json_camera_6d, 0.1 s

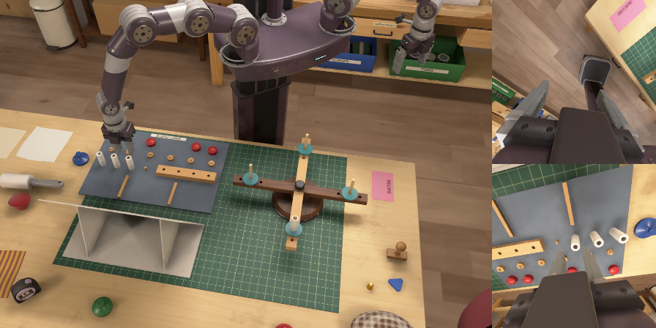R -418 -51 1566, 2 62 78, -98 -13 13, 35. L 556 -338 1539, 1 62 78, -91 33 -25, 94. Base. Camera 1311, -1 -62 -78
{"right": {"position": [-0.418, -0.051, 1.566], "rotation": [-0.182, 0.775, -0.605, -0.983, -0.128, 0.132], "gripper": 0.035}, "left": {"position": [0.556, -0.338, 1.539], "rotation": [0.416, 0.711, -0.568, -0.910, 0.329, -0.254], "gripper": 0.094}, "base": [0.000, 0.000, 0.000]}

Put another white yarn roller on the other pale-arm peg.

{"right": {"position": [-0.421, -0.044, 1.578], "rotation": [-0.178, 0.776, -0.605, -0.984, -0.128, 0.124], "gripper": 0.035}, "left": {"position": [0.556, -0.338, 1.539], "rotation": [0.416, 0.711, -0.568, -0.909, 0.329, -0.254], "gripper": 0.094}, "base": [0.000, 0.000, 0.000]}
